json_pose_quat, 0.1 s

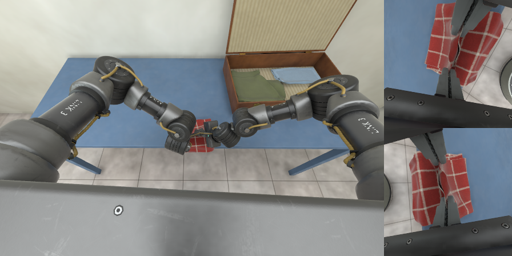R 474 -30 82, 44 38 -81, 82 19 54, 3. L 456 53 83, 56 -6 -83, -82 -18 -54, 2. Base. Head 3 60. Camera 117 4 751, 50 3 -87, 5 -100 0
{"right": {"position": [0.474, -0.030, 0.082], "rotation": [0.070, 0.562, 0.768, 0.299], "gripper": 0.003}, "left": {"position": [0.456, 0.053, 0.083], "rotation": [0.165, -0.729, 0.619, -0.241], "gripper": 0.002}, "base": [0.000, 0.000, 0.000], "head": [0.051, 1.048]}

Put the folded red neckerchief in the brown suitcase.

{"right": {"position": [0.466, -0.032, 0.071], "rotation": [0.075, 0.557, 0.767, 0.311], "gripper": 0.000}, "left": {"position": [0.447, 0.052, 0.072], "rotation": [0.177, -0.729, 0.614, -0.246], "gripper": 0.000}}
